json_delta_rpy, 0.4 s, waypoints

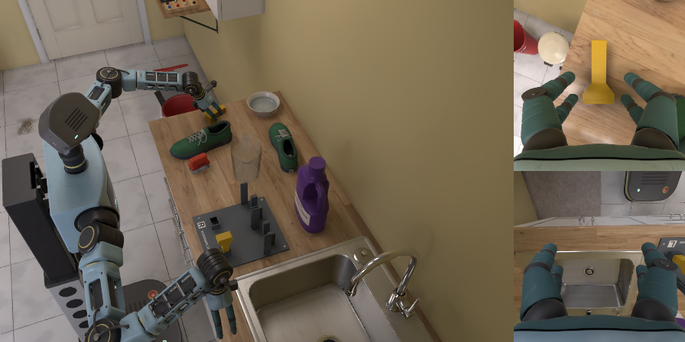R 325 -478 1118, 0 0 -100, 0 100 0, 112, tips 19 -66 131, 19 66 131, -19 66 131, -19 -66 131. L 582 490 953, 38 16 -91, 39 -92 0, 66, tips 18 41 131, 19 -41 131, -19 -41 131, -19 41 131. Base. Camera 209 -1060 2325, 24 63 -74, 94 -35 1

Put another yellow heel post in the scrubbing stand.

{"right": {"position": {"x": -0.4, "y": -1.1, "z": -0.4}, "rotation": {"roll": 0.0, "pitch": -0.1, "yaw": 0.0}}, "left": {"position": {"x": 0.0, "y": 0.8, "z": -19.6}, "rotation": {"roll": -0.4, "pitch": -0.3, "yaw": 0.5}, "thumb": {"thumb_x": 0.1, "thumb_y": 0.8, "thumb_z": 0.3}, "index": {"index_x": 0.0, "index_y": 0.3, "index_z": 0.0}, "middle": {"middle_x": 0.0, "middle_y": -0.4, "middle_z": 0.0}, "ring": {"ring_x": 0.0, "ring_y": 0.6, "ring_z": 0.0}}, "base": {"forward": -0.4, "left": -0.4, "turn_left": 0.0}}
